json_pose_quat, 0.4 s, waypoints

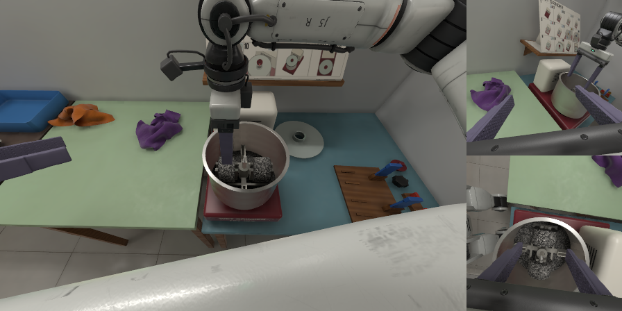R 403 -49 269, 1 1 -100, 98 -20 0, 90. L 388 276 345, 51 -79 -34, -66 -62 42, 128. Base. Camera 141 -13 593, 56 -11 -82, -19 -98 0
{"right": {"position": [0.403, -0.049, 0.269], "rotation": [0.002, -0.775, -0.632, -0.006], "gripper": 0.090}, "left": {"position": [0.388, 0.276, 0.345], "rotation": [0.383, 0.791, -0.213, 0.427], "gripper": 0.128}, "base": [0.000, 0.000, 0.000]}

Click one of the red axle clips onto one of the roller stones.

{"right": {"position": [0.377, -0.135, 0.289], "rotation": [0.000, -0.774, -0.633, -0.004], "gripper": 0.081}}
